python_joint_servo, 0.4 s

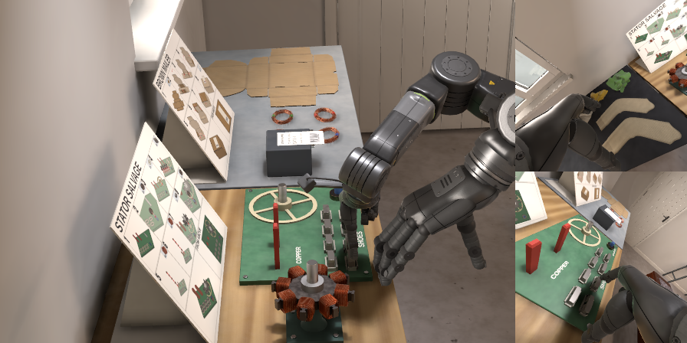R joints 124 29 -116 87 -92 106 -36, 566 -246 75, 0 0 -100, -3 -100 0, 96, tips 15 -12 123, 23 102 126, 6 105 125, -10 40 66, -22 39 60. L joints 136 51 -76 91 -93 101 -141, 527 283 360, -1 0 -100, -100 0 1, 96, tips 15 12 123, 21 -106 124, 4 -106 125, -13 -107 122, -28 -104 102. Torso joints 140. Base. Camera 723 1145 939, 1 -89 -45, -100 1 -5
right.servo_j([2.162, 0.500, -2.028, 1.527, -1.610, 1.842, -0.635])
right.gripper.move(0.096)
right.move_thumb(0.015, -0.012, 0.123)
right.move_index(0.023, 0.102, 0.126)
right.move_middle(0.006, 0.105, 0.125)
right.move_ring(-0.010, 0.040, 0.066)
right.move_little(-0.022, 0.039, 0.060)
left.servo_j([2.366, 0.899, -1.319, 1.586, -1.620, 1.761, -2.465])
left.gripper.move(0.096)
left.move_thumb(0.015, 0.012, 0.123)
left.move_index(0.021, -0.106, 0.124)
left.move_middle(0.004, -0.106, 0.125)
left.move_ring(-0.013, -0.107, 0.122)
left.move_little(-0.028, -0.104, 0.102)
torso.move(0.140)
base.move(0.000, 0.000, 0.000)

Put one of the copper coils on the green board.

right.servo_j([2.163, 0.528, -2.002, 1.560, -1.599, 1.814, -0.548])
right.gripper.move(0.089)
right.move_thumb(0.015, -0.001, 0.124)
right.move_index(0.023, 0.098, 0.125)
right.move_middle(0.007, 0.099, 0.125)
right.move_ring(-0.010, 0.040, 0.065)
